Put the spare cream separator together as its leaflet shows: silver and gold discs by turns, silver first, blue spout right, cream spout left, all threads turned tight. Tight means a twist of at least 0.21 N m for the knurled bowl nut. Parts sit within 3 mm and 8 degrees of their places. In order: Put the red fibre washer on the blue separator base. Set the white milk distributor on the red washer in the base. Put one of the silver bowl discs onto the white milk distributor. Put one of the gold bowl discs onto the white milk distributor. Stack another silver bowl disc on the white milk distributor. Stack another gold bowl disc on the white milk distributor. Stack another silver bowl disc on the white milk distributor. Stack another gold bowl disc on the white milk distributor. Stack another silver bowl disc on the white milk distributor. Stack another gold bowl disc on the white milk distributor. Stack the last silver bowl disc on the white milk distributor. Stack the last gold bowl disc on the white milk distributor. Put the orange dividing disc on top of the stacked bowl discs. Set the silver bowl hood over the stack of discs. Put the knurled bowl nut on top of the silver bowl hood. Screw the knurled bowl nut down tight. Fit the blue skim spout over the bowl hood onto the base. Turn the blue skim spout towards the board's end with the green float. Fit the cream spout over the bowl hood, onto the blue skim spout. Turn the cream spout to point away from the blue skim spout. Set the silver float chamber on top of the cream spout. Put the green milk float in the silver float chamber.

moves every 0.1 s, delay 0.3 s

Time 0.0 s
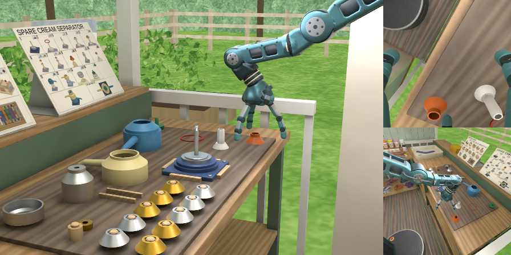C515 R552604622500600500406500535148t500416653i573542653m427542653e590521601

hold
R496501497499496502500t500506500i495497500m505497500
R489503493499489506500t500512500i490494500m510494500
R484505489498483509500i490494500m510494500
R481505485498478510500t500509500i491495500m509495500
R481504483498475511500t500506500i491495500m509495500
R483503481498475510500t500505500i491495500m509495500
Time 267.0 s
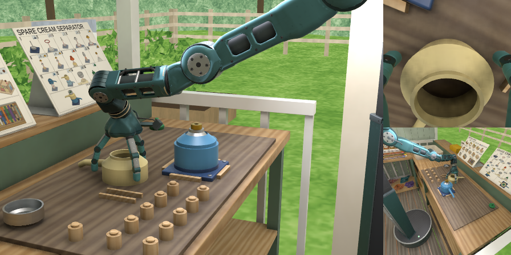C515 R456613566500600500449500414146t500418653i570541652m430540653e508538533

Rt500502500i496497500m504498500
Rt500503500i496497500m504498500
Rt500503499i496497500m504498500
Rt500503499i496497500m504498500
Rt500503500i495497500m504498500
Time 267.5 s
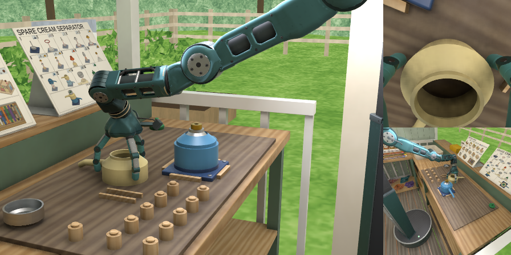C515 R456613566500600500449500414128t500426653i562536652m438536653e508538533

Rt500504500i499500500m504498500
Rt500504500m499500500
Rt500501500i497498500m502499500
Rt500504501i491495501m507496501
R500499500t500503501
R500496500t500505501i491495501m508496501
R500495500i492496501
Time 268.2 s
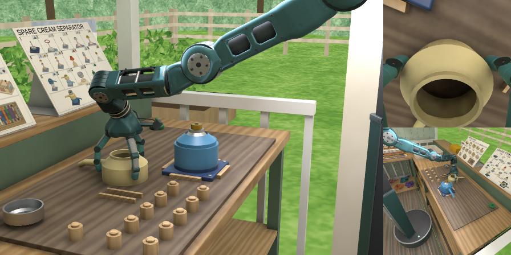C515 R456613566500600500449500414120t500430652i558534652m441534652e508538533

hold
hold
hold
R500499500
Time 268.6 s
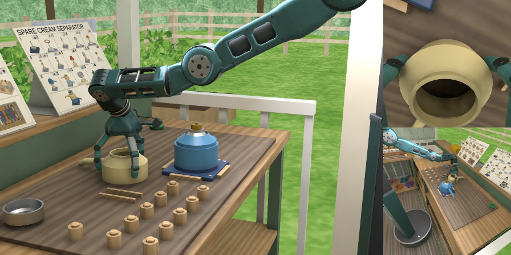C515 R456612566500600500449500414118t500430653i557533652m442534653e509539533

R500498500
R500494500e501496500
R500486500e501487500
R500479500e501482500
R501475500e502483500
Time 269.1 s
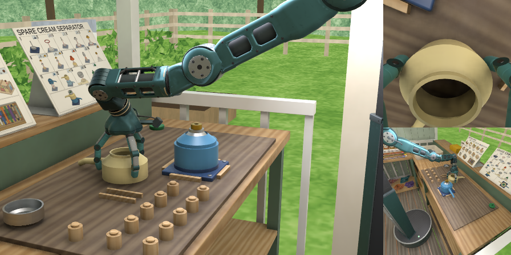C515 R456612566500600500449500414118t500430653i557533652m442534653e509539533

R501475500e502483500
R500478500e501480500
R500486499e498477501
hold
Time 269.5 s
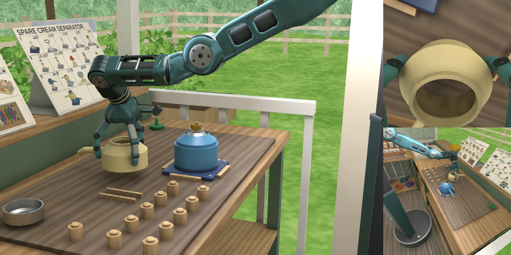C515 R456602566500600500449500414118t500430653i557533652m442534653e510533533

hold
hold
hold
hold
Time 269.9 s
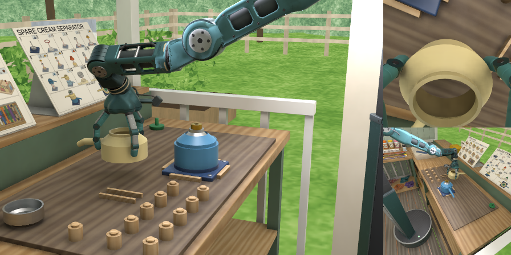C515 R456598566500600500449500414118t500430653i557533652m442534653e509525533

R506494503500495500500
R513489504500490500500
R519486505500488500500
R523482506500484501500
R527478508500480501500
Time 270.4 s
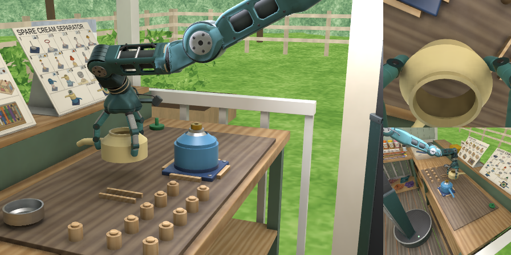C515 R457597567500600500452500412118t500430653i557533652m442534653e511528533

R532475509500478500500
R535473510500475500500
R538473511500474500500
R539473512500474500500
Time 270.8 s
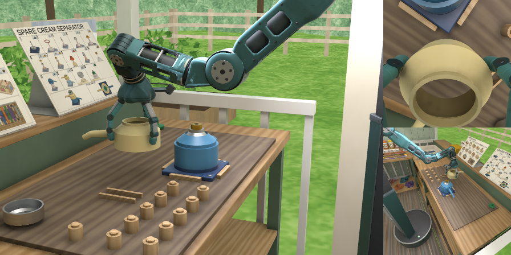C515 R467590569500600500474500404118t500430653i557533652m442534653e524543531

R539475512500474500500
R538478511500473500500
R539484511501474500500
R540490512501474499500
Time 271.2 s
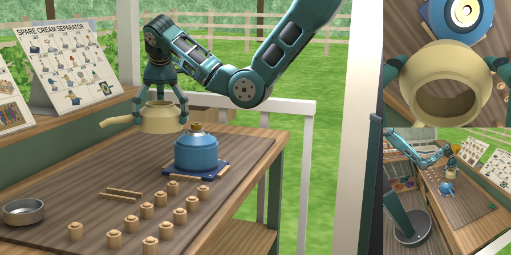C515 R483578574499600499511500401118t500430653i557533652m442534653e537553532

R532501510500479499500
R520513506499487500500
R510515502500494500500i492497501m508496501
Ri492497501
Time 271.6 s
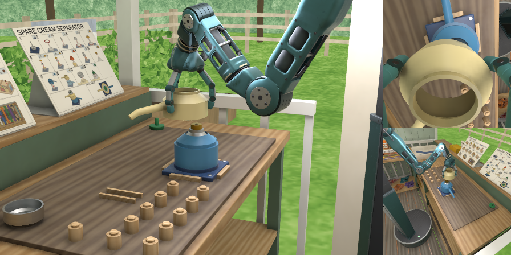C515 R497572579499600500544500410118t500430653i557533652m442534653e548558535

R500501500i492497501
Ri492497501
Ri492497501
Ri492497501
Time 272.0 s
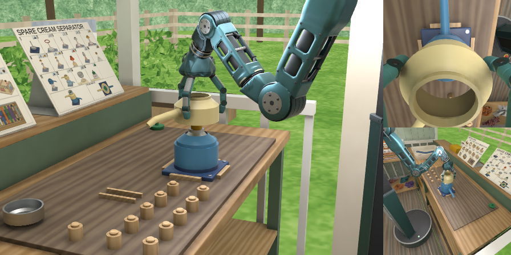C515 R505576581500600500559500419118t500430653i557533652m442534653e555560534

R500503500i492497500
R500516500i492497500
R501528500i492497500
R501531500499500501500i492497501
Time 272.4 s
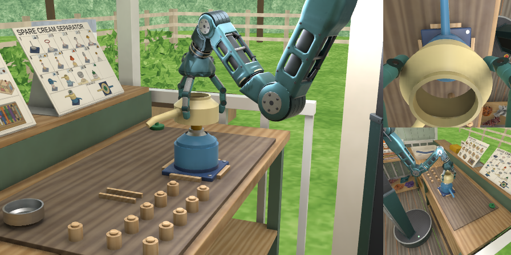C515 R505576582500600500559500419118t500430653i557533653m442534653e554560534

R501528500i492497501
R501521500i492497501
R500514499i492497501
R500507500i492497501
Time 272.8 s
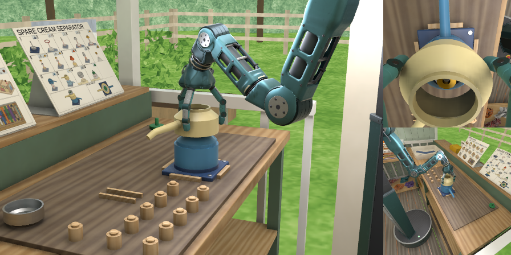C515 R505586582500600499559500419118t500430653i557533652m442534653e559562531

Ri492497501
Ri492497501
Ri492497501
Rt500503500i494498500m505497500
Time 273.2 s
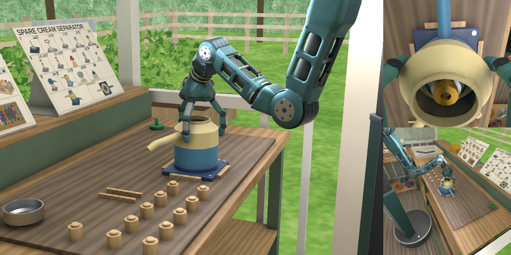C515 R505593582499600499559500419118t500431653i557533652m442534653e561563529

Rt500501500i498499500m502499500
Rt500499500i501500500m499500500
Rt500499500i501501500m499501500
Rt500498500i502501500m498501500
Rt500497500i502501500m498501500
Rt500494500i507504500m495503500
Rt500490500i511506500m490506500
Ri510506500
Rt500496500
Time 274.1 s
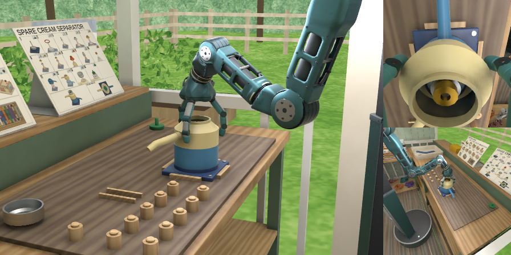C515 R505593582499600499559500419123t500428653i559534652m440535652e561563529

hold
hold
hold
hold
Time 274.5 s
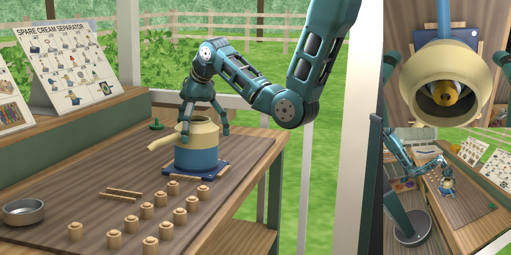C515 R505593582499600499559500419146t500418652i571541652m430541652e561563529

R500498500500501500500
R500490500500507500500
R499482500500513499500
R499481500500518499500
R499484499500522500500
R499487500500525500500
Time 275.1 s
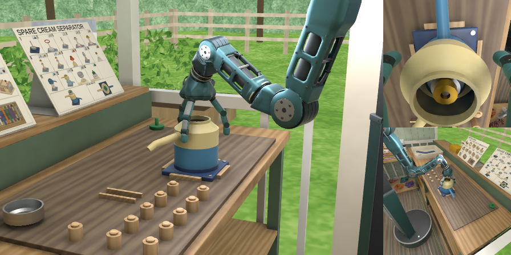C515 R506591582499600499555500417146t500419652i571541652m430541652e560563529

R499491500500525499500
R500496500500525499500
R500501500500524500500
R499510500500524500500
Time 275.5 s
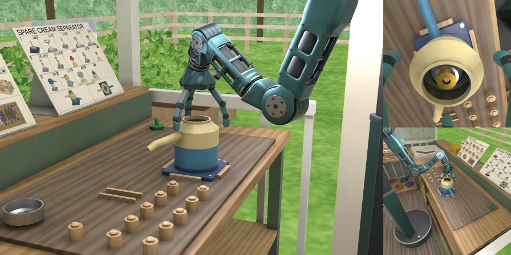C515 R505584582499600500527500404146t500419652i571541652m430541652e555561531

R499518500500522499500
R500523500500514499500
R500522500500506500500
R500514499500502500500
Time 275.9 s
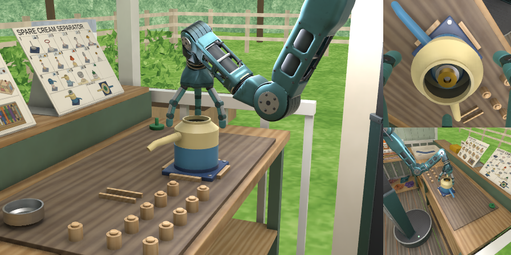C515 R505585582499600500490500401146t500419652i571541652m430541652e551559532

hold
R500500500
hold
hold
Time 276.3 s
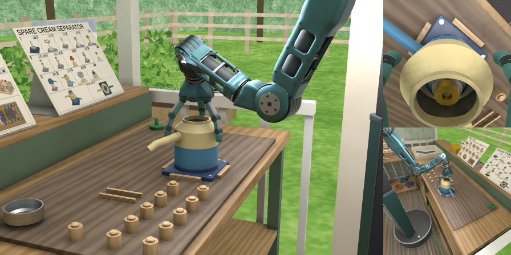C515 R505593582500600500476500403146t500419652i571541652m430541652e552560531

Rt500501500i499499500m501500500
Rt500506500i495497500m505497500
hold
Ri495497500m504498500
Rt500502500i495497500m504498500
Rt500502500i495497500m504498500
Rt500502500i495497500m504498500
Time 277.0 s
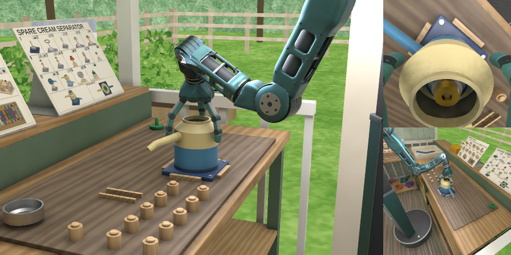C515 R505593582500600500476500403135t500424653i565538652m435538653e552560531

Rt500503500i495497500m504498500
Rt500503500i495497500m504498500
Rt500504500i495497500m504498500
Rt500504500i499500500m504497500
Rt500504500m500500501
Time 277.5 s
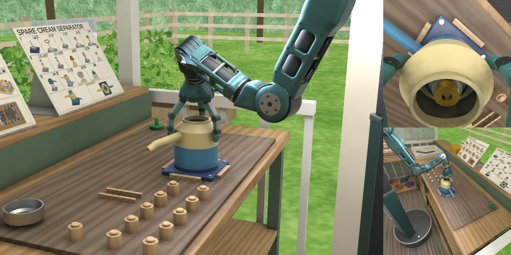C515 R505593582500600500476500403126t500427653i560535652m438536652e552560531

Rt500501500i495497501m504498501
Rt500503501i491495501m507496501
Rm508495501
R500499500t500504501
hold
R500498500500497500500
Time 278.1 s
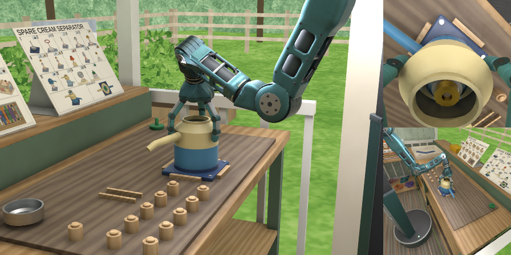C515 R505593582500600500476500403119t500430653i557533652m441534653e552560531

R500498500500493500500
R500499500500487500500
R500500500500481500500
R501500500500477501500
R501499500500476501500
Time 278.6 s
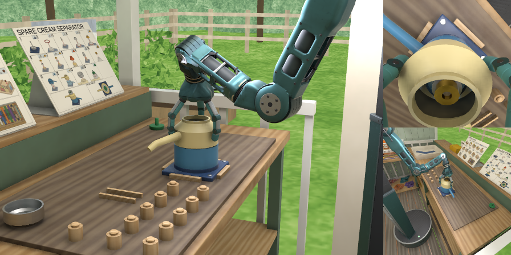C515 R505593582500600500481500402118t500430653i557533652m441534653e552560531

R500499500500479500500
R500500500500484500500
R500500500500490500500
R500502499
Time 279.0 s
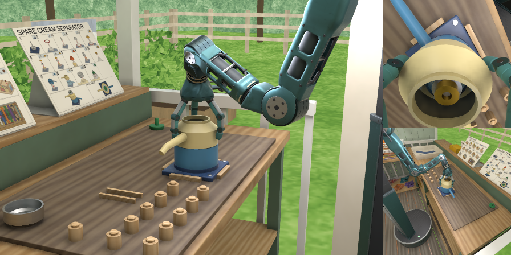C515 R505593582500600500513500401118t500430653i557533652m441534653e556562529

hold
hold
hold
R501499500
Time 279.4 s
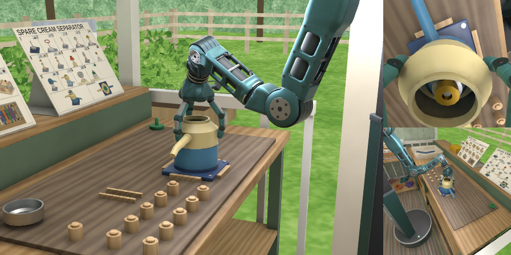C515 R505593582500600500529500404118t500430653i557533652m441534653e558562529

R502498499
R501500499
R500501500
R500501500
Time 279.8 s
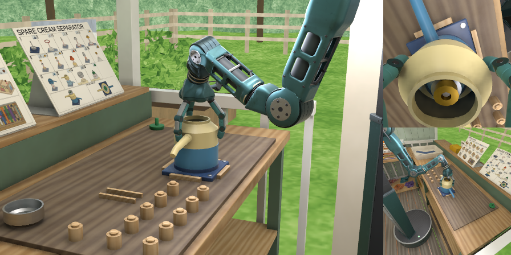C515 R505593582500600500529500404118t500430653i556533652m441534653e558562529

hold
hold
Rt500502500i497498500m503498500
Rt500499500i500500501m500500501
Ri501501500m499501500
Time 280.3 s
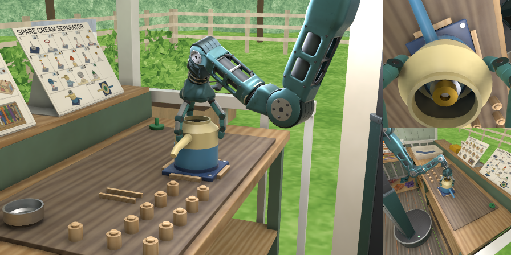C515 R505593581500600500529500404118t500430653i556533652m441534653e558563528

Rt500498500i501501500m499501500
Rt500498500i502501500m498501500
Rt500497500i503501500m498501500
Rt500493500i509505500m493504500
Ri509505500
hold
Rt500499500
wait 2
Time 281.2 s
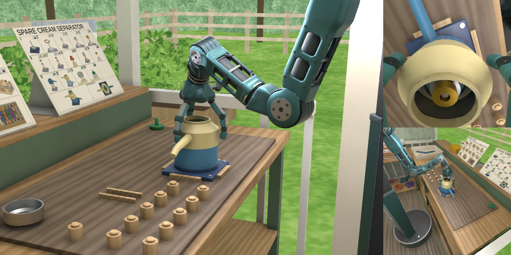C515 R505593581500600500529500404136t500422653i565537653m434538653e558563528

R500492500
R500479500
R496469496500498500500
R488463490500494500500
R478464482500491500500
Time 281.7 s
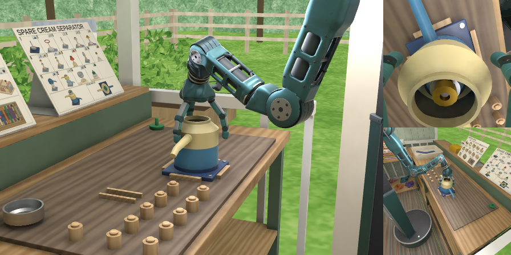C515 R505592581500600500529500404140t500421653i568539653m433539653e558562529

R469470475501488500500
R464477470501485500500
R461481467501484501500
R460484466501485501500
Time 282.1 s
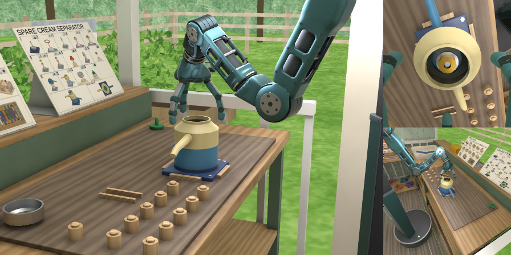C515 R501577577500600500536500407140t500421653i568539653m433539653e551559531

R460486466501485501500
R460488467500485501500
R460489467500486501500
R459490466501486502500
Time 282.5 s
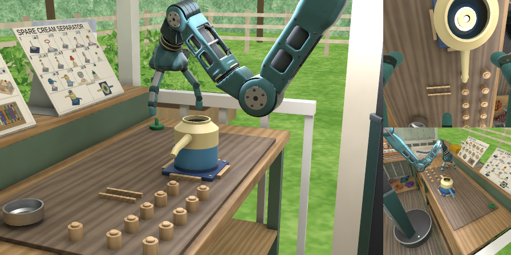C515 R484569563499600503556503417140t500421653i568539653m433539653e540555528

R459491466501486502500
R460491466501487502500
R459491466500488502500
R459492466500489502500
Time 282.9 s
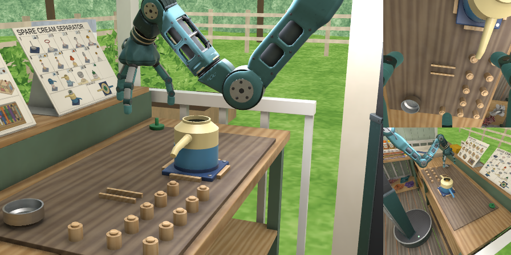C515 R467564548497600503573504432140t500421653i568539653m433539653e530550523

R459493466501489502500
R459494466501489502500
R459494466500490502500
R459494466500490502500
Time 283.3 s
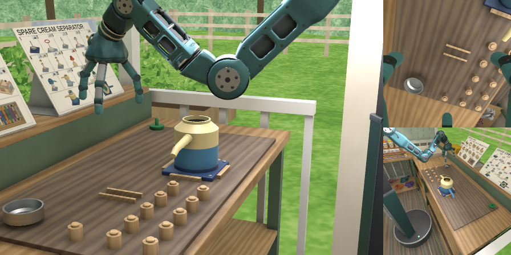C515 R449560533495600504584506446140t500421653i568539653m433539653e520543517

R459494466500491502500
R459494466500491503500
R459495467500491503500
R463496471501493502500
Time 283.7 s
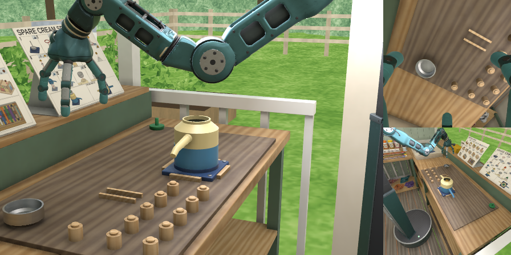C515 R432557517493600504591508460140t500421653i568539653m433539653e511532510

R470496476501495502500
R480498485500496502500
R491499494
hold
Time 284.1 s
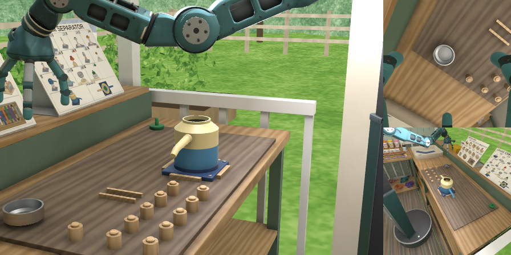C515 R415555503490599503596510472140t500421653i568539653m433539653e502515503

hold
hold
hold
hold
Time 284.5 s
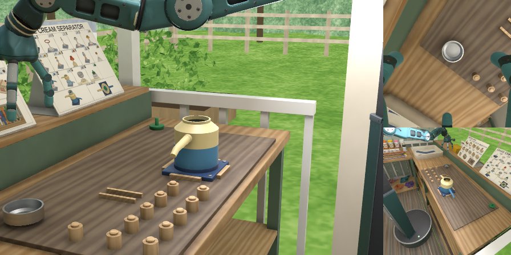C515 R410555498489599503596512476140t500421653i568539653m433539653e499506501

R500503500
R500508501e500509500
R500515501e500517500
R500520500e500522500
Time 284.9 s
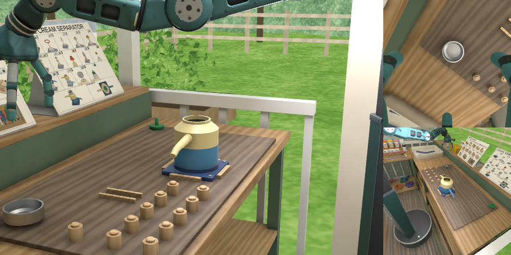C515 R410555498489599503596512476140t500421653i568539653m433539653e499507501

R500523499e500523500
R500528500e501524500
R500526500e500523500
R500524500e500523500
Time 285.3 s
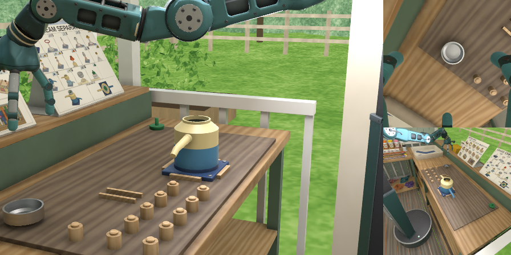C515 R410560499489599503596512475140t500421653i568539653m433539653e499513501

R500522500e500523500
R500523500e500523500
R500523500e500523500
R500522500e500523500
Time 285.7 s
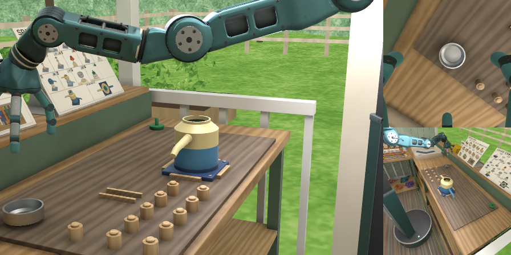C515 R410572498489599503596512475140t500421653i568539653m433539653e499523501

R500522500e500523500
R500522500e500523500
R500522500e500523500
R500522500e500522500
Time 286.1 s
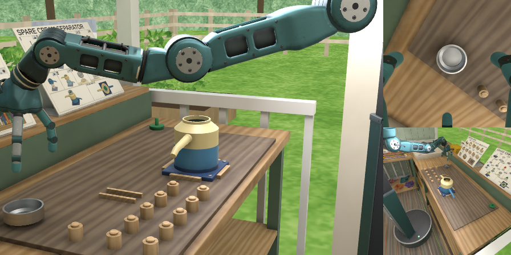C515 R410582498489599503596512475140t500421653i568539653m433539653e499533501

R500522500e500522500
R500521500e500522500
R500518500e500522500
R500514500e500519500
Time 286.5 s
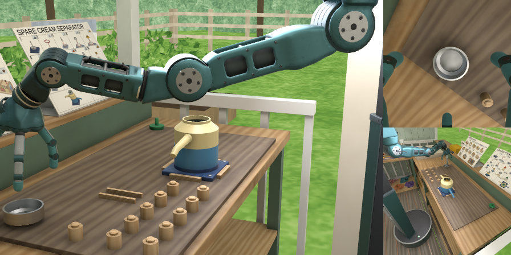C515 R410592498489599503596512475140t500421653i568539653m433539653e499543501

R500508500e500511500
hold
hold
hold
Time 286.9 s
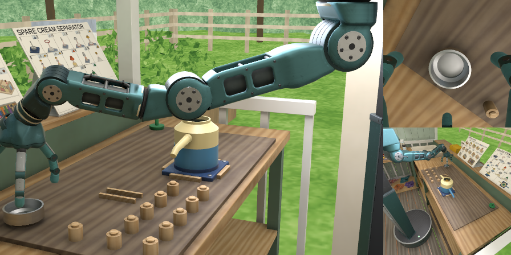C515 R410600498488599503596512476140t500421653i568539653m433539653e499552501

hold
R500513500t500502500i499499500m501500500
R500524500t500508500i494497500m506497500
R501527500t500512500i490494500m510494500
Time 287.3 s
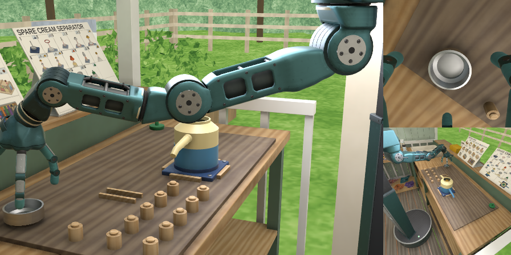C515 R410601498488599503596512476140t500421653i568539653m433539653e499553501

R500523500t500510500i490494500m510495500
R500518500t500507500i491495500m509495500
R500512500t500504500i496498500m504498500
R500506500t500504500i496498500m504498500
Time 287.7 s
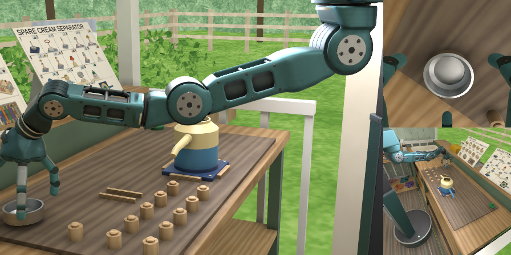C515 R410607498489599503596512475132t500426653i564537653m436537653e499554501

R500502500t500499500i499499500m501499500
Rt500499500i493496500m507496500
Ri499499500m501499500
Rt500503500
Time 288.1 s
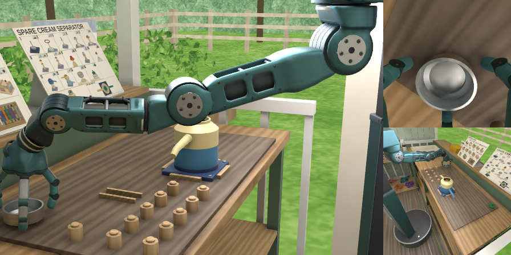C515 R410614498489599503596512475111t500436653i555532653m445532653e499554501

Rt500506500i496498500m504498500
Ri496498500m504498500
Rt500505500
Rt500504500i496498500m504498500
